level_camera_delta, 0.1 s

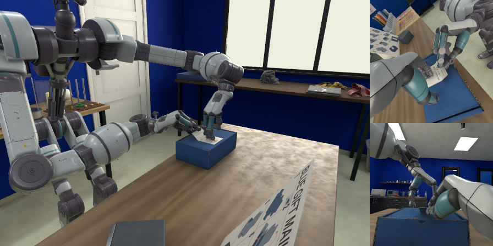R 48 353 931, 90 44 -4, 35 -77 -54, 0, tips 22 45 154, 25 66 155, 9 55 81. L 125 355 928, 8 99 12, 54 -15 83, 61, tips 21 -17 153, 30 -97 154, 6 -99 154. Base. Camera 461, 0 33 94, 100 -1 0

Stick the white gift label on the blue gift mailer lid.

R497499502509500512500t500495499i499507500m500500502 L500510503502500498504t500500500i500492501m500500500
